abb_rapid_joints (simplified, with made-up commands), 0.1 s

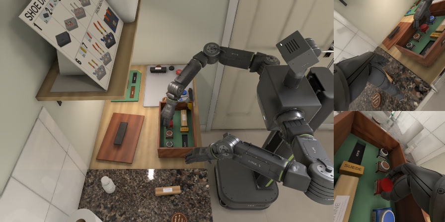R joints 95 24 -110 77 110 -36 -18, 604 -14 57, 2 4 -100, 48 88 4, 33, tips 12 16 104, 21 62 105, 6 62 105, -8 34 51, -17 33 46. L joints -15 117 17 124 91 -44 36, 468 284 191, 0 0 -100, -97 25 0, 81, tips 13 10 103, 18 -89 104, 3 -90 105, -11 -90 102, -24 -88 86. Torso joints 732. Base. Camera 576 732 1088, 3 -63 -78, -100 -1 -3
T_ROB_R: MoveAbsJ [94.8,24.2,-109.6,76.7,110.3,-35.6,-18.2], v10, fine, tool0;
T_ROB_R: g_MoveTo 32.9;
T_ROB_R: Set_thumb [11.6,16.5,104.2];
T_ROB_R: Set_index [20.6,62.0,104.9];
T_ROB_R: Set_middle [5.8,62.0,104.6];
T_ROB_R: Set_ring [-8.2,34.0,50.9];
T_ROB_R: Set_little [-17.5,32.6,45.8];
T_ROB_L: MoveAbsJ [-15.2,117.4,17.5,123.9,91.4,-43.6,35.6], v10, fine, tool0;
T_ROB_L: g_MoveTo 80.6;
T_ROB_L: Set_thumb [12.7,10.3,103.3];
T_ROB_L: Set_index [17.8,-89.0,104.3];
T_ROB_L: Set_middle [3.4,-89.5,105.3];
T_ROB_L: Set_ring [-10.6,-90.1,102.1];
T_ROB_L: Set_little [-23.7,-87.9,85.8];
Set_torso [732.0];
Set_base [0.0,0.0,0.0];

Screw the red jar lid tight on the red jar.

T_ROB_R: MoveAbsJ [105.5,20.8,-125.1,86.5,83.7,-26.0,35.3], v800, fine, tool0;
T_ROB_R: g_MoveTo 18.1;
T_ROB_R: Set_thumb [15.6,36.5,99.2];
T_ROB_R: Set_index [19.1,51.7,103.0];
T_ROB_R: Set_middle [5.4,51.7,101.7];
T_ROB_R: Set_ring [-8.2,34.0,48.9];
T_ROB_R: Set_little [-17.5,33.6,43.9];
T_ROB_L: MoveAbsJ [-15.3,117.5,17.5,123.8,91.4,-43.5,35.7], v10, fine, tool0;
